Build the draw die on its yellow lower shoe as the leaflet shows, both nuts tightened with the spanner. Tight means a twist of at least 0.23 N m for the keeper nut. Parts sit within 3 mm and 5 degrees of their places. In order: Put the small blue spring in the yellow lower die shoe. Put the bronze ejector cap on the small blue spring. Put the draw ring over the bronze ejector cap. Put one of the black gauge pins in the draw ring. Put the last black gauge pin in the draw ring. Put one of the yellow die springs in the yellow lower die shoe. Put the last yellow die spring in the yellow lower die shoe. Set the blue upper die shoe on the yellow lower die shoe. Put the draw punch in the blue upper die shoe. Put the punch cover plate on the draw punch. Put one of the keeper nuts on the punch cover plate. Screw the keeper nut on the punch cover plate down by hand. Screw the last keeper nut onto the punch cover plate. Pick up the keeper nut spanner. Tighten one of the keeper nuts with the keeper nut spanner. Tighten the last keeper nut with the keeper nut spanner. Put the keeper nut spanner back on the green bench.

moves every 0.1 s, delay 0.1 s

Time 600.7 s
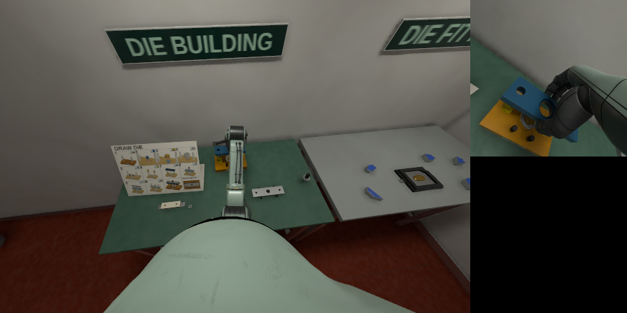C553 R495677400500600499487501599051t520521649i531591650m508591650r486552567e502655293 E494552

R500500499
R500500499
R500500499
R500500499
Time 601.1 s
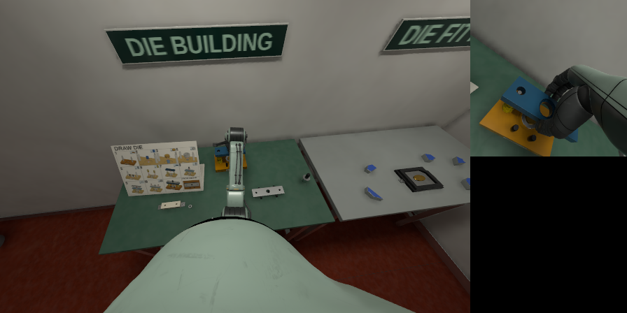C553 R495680400500600499487501599051t520521649i531591650m508591650r486552567e502655292 E494552

R500500499
R500500499
R500500498
R500500498
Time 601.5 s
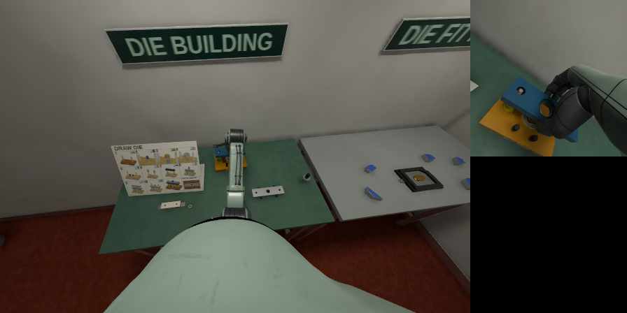C553 R494682400500600499487501599051t520521649i531591650m508591650r486552567e502656291 E494552

R500500499
R500500499
R500500499
R500500499
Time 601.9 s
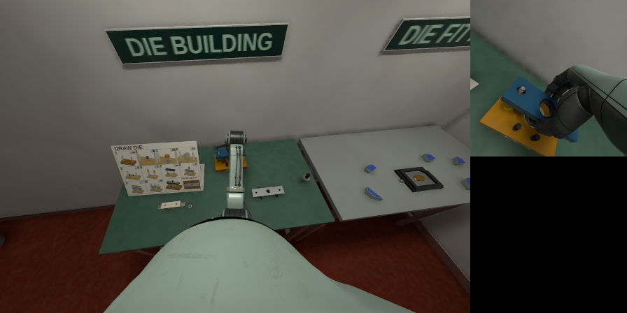C553 R494685400500600499486501599051t520521649i531591650m508591650r486552567e502656290 E494552

R500500499
R500500499
R500499499
hold
